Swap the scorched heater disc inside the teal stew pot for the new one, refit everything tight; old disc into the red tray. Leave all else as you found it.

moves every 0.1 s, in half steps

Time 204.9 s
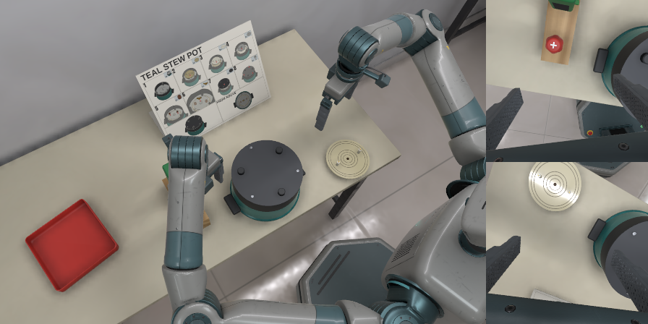C565 R567739399500600500435500424128e627710445 L474747337500600500565500576128e479716260

R502498499 L502498499
R502494499 L502494499
R502486499e497490500 L502484499e501488504
R502472499e498476501 L503470500e501474504
R504458499e498462501 L504456499e501460504
R504444499e497452500 L504444499e499450506
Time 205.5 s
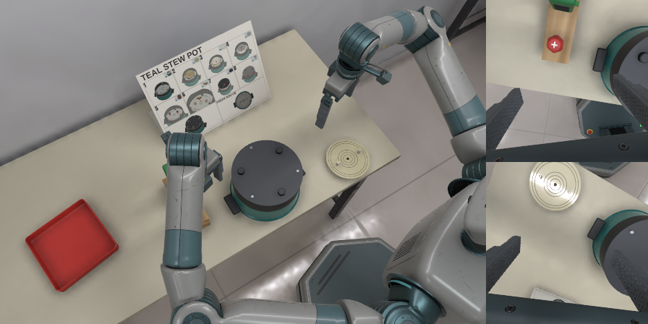C565 R566735399500600500435500424128e627706444 L474743337500600500565500576128e479712260

R504436499e497444500 L503436498e501444507
R502434499e496442498 L502434499e501442507
R502436499e496444498 L503436500e501442507
R502442499e497448500 L503440500e501444507
R502444499e497448500 L503444500e501446504
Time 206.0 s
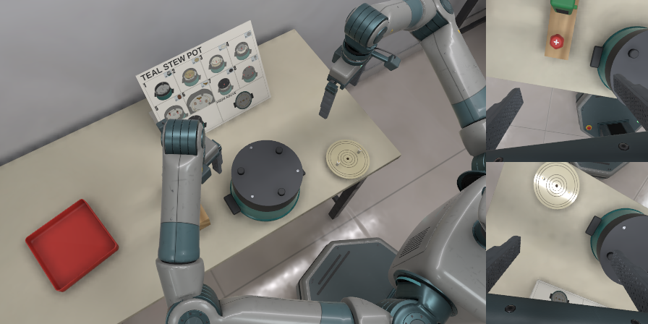C565 R567722399500600500435500424128e627693444 L474729337500600500565500576128e479699261

R502446499e498450501 L502444499e501448504
R502446499e498450501 L502446499e501450504
R502448499e498452501 L503446498e501450504
R504450499e498454501 L504450499e501452504
R504448499e498454501 L504448499e501452504
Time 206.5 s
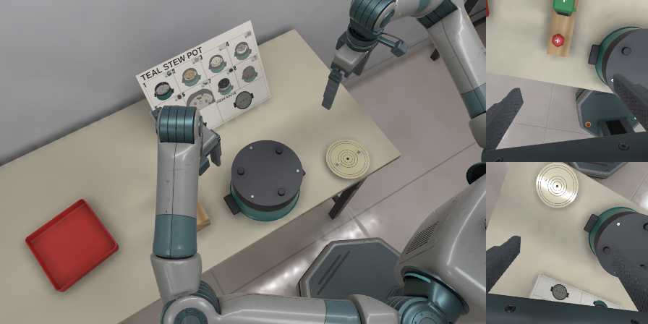C565 R567711399500600500435500424128e627682444 L474718337500600500565500576128e479688260

R504448499e498452501 L503448500e499450506
R502446499e497450500 L502446499e499448506
R502450499e498452501 L502450499e500450503
R502460499e500460503 L502460499e498458501
R502476499 L503474498
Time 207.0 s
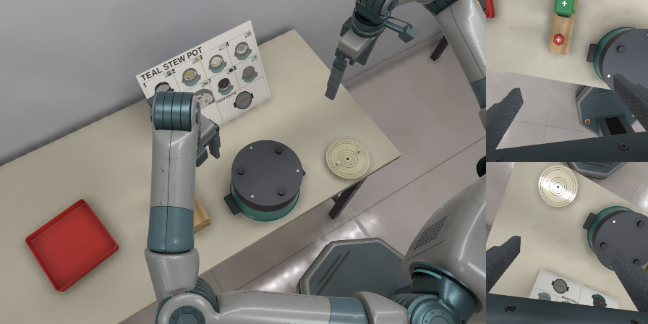C565 R567700399500600500435500424128e627671444 L474708337500600500565500576128e479677260

hold
hold
hold
L503496500
R504496499
hold
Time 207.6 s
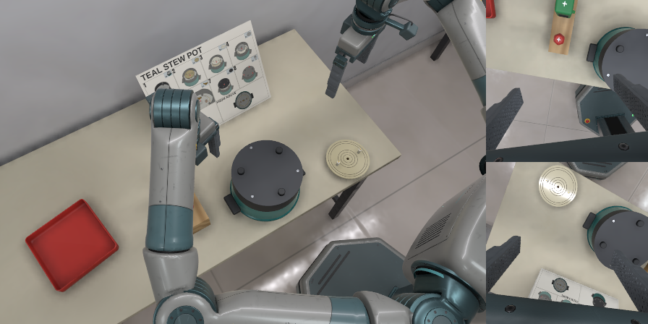C565 R566699399500600500435500424128e627670444 L474707337500600500565500576128e479676260

B500501499
B500507492
B499519480
B499532467
R497496490 B499542456
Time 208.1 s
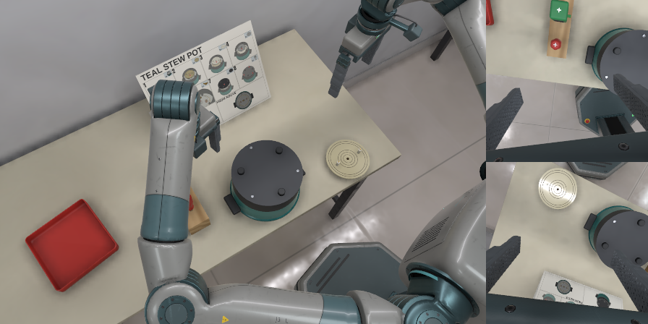C565 R569699398500600500430500428128e631670439 L473706341500600500570500572128e472676263

B500551447
B500558440
B500562435
B500563434
B501562435
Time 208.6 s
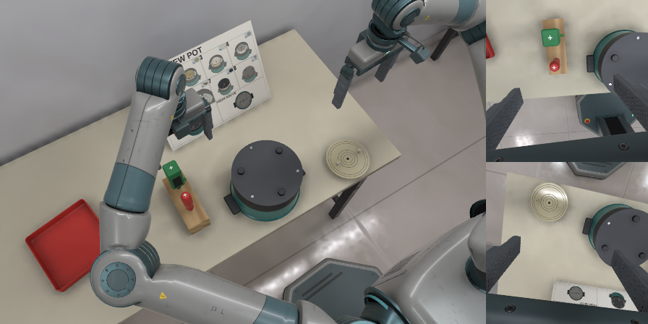C565 R573699387500600500416500446128e644670414 L466707354500600500584500554128e449676279

B501558439
B500552446
B499543455
B499532465
B499520478
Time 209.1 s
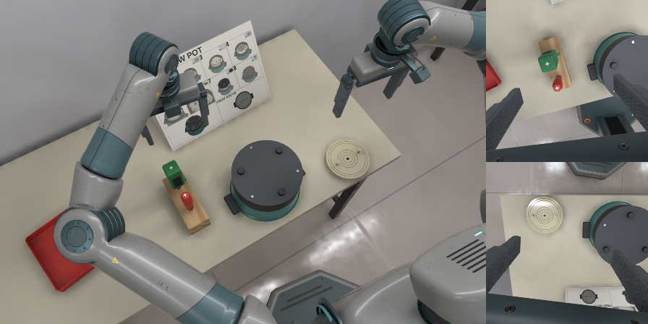C565 R574699378500600500407500463128e649670391 L463707366500600500593500537128e433676296

B500508491
hold
hold
hold
hold
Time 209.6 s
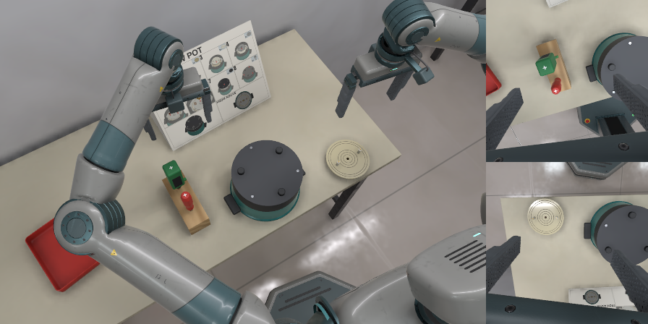C565 R575699379500600500406500465128e650670389 L464706368500600500594500535128e431676298

hold
hold
hold
hold
E508501
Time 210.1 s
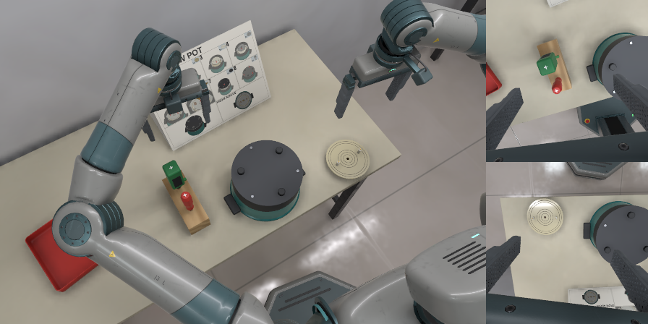C565 R575699378500600500407500464128e650669389 L463707367500600500593500536128e431676298

E530505
E556510
E571512
E563511
hold
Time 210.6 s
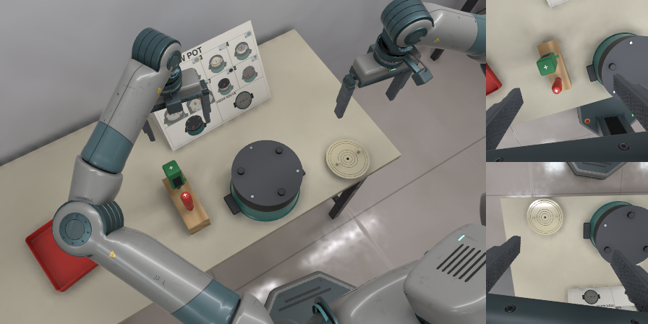C565 R575699378500600500407500464128e650670389 L463707367500600500593500536128e431676298

hold
hold
hold
hold
hold
hold
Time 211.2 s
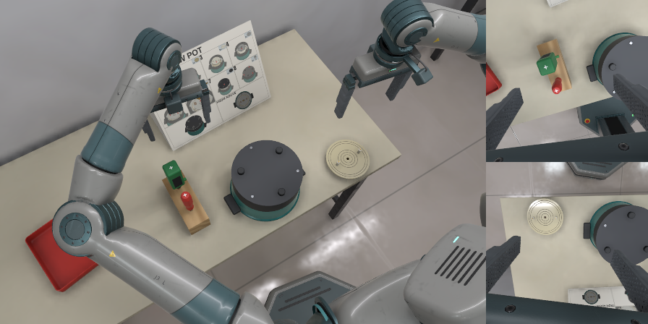C565 R575699378500600500407500464128e650670389 L464707367500600500593500536128e431676298

R519542506498500509500e556510492 L494516495502470504500e495484485
R533588514494500519500e612514478 L487534491503440508500e490466469
R548620522490500526500e644540470 L480548487506418511500e487452458
R555628523490500529500e639572467 L481550485506412511500e491450462
R553632525490500529500e627598465 L478552485506410511500e493468472
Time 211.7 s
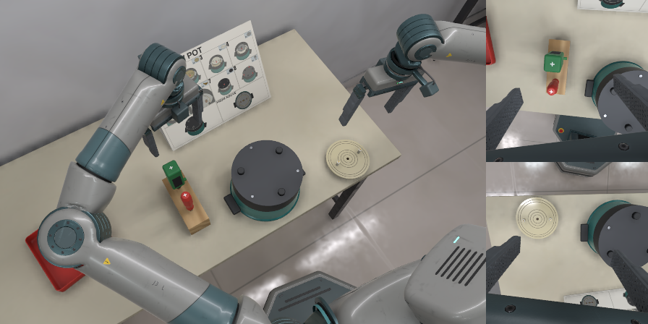C565 R582719382486599494408485465128e670675385 L460715365493600501567504574128e429669291

R551632525490500529500e620606458 L475552486506408511500e495490485
R548630525490500529500e611602450 L475554486505408513500e497506497
R546622523491500527500e599590445 L474554484505408513500e499508501
R533586514 L477552484505410513500e497516503
L477550484508410512500e499518507
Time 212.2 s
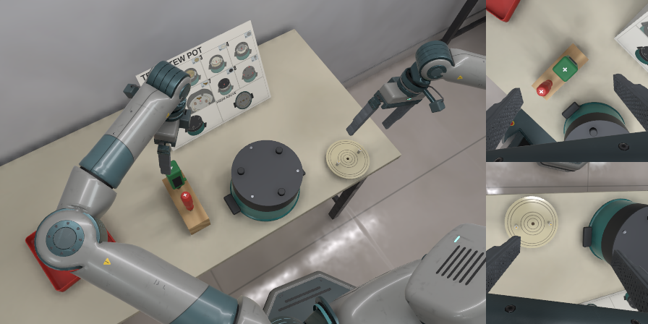C565 R591744387469594488412466466128e693695376 L455727363484599496504504600128e428668288

R506512500500502503500 L477552481506410511500
L475552483506414511500
L484536485503440508500
L494516492
hold
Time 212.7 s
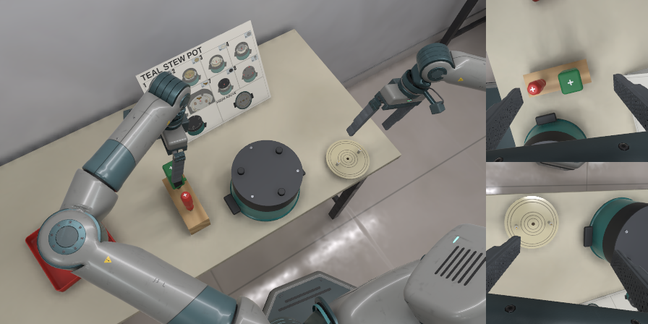C565 R591745387468594488412466467128e694696374 L451735360481598491459500591128e428672289

hold
hold
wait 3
R498496496
L501496496
hold
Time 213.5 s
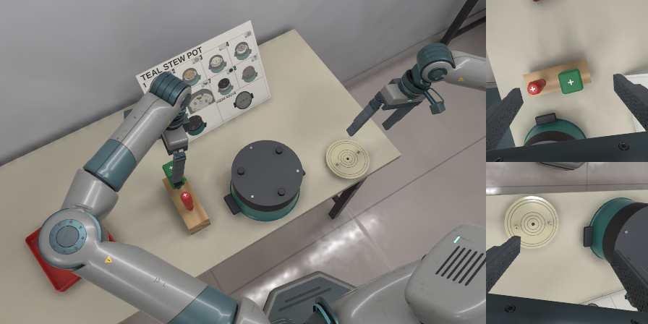C565 R591745387468594488412466467128e694696375 L451735360481598491459500591128e428672289

hold
L500498497
hold
L500500497500498500500
L497512497500496500460
L493534499500490500460
L490554499500486500460
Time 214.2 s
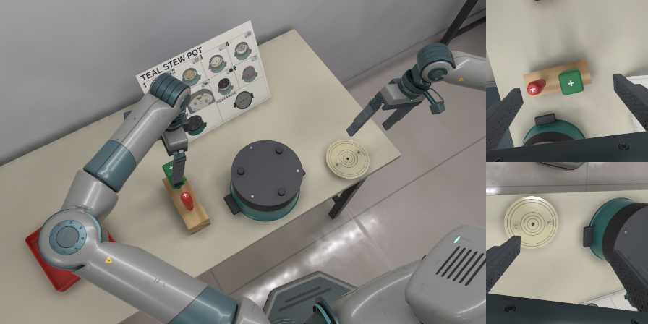C565 R591744387468594488412466467128e694696375 L451737360481598491456500590128e427673289

L487566499501484499500
L490572499503486500500
L493576499503490500460
L499580499501496501477e499532507
L500582497
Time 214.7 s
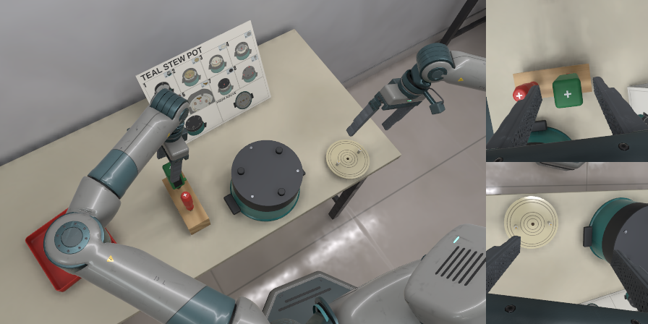C565 R591744387468594488412466467128e694696375 L449753360482598489448500586072e426680290

L501584499
L501584499
L501580499
L500572497
L500554497
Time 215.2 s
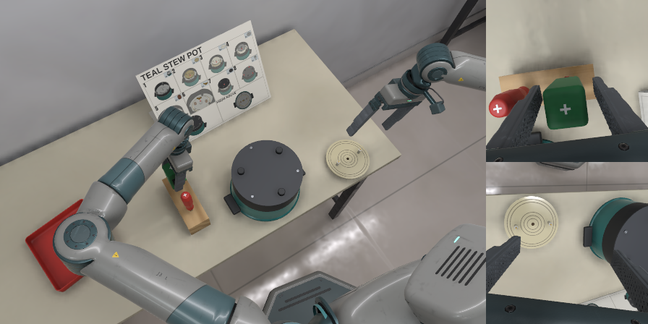C565 R591745387468594488412466467128e694696375 L449770361482598489449500586072e426688291

L500530497
hold
hold
hold
L500498497500500500460
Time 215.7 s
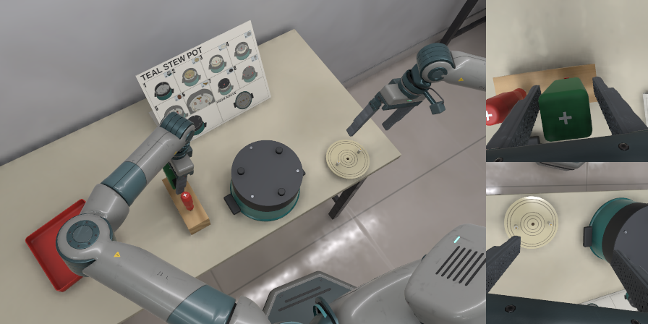C565 R591745387468594488412466467128e694696375 L449775360482598490449499586072e426690291

L500498497500500500460
L501498499500500500460
L501498499500500500490
L501498499500500500490
L501498499500500500490
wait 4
